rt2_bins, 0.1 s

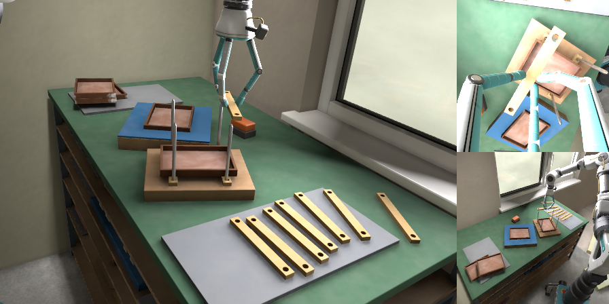R 430 -503 1003, 0 0 -100, -51 86 0, 18, tips 0 -20 199, 10 9 198, -9 9 198. Base. Camera -366 -798 1290, 85 30 -44, 37 -92 8

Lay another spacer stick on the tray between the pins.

0 128 128 124 128 128 128 251 128 128 128 128 128 128 128 128 128 128 128 128
